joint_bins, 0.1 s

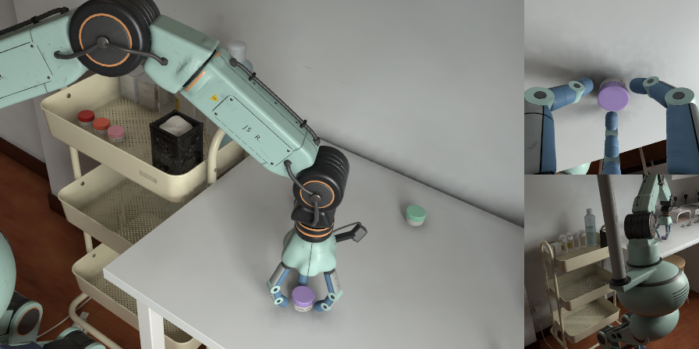R joints 66 53 71 12 53 82, 217 -573 24, 0 1 -100, -91 -42 0, 52, tips 0 -34 146, 29 17 146, -29 17 146. Torso joints 195. Base. Camera -433 -831 821, 69 37 -62, 52 -85 6

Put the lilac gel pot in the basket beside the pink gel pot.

128 128 128 128 128 128 90 128 130 128 126 127 128 130 127 128 128 128 128 128
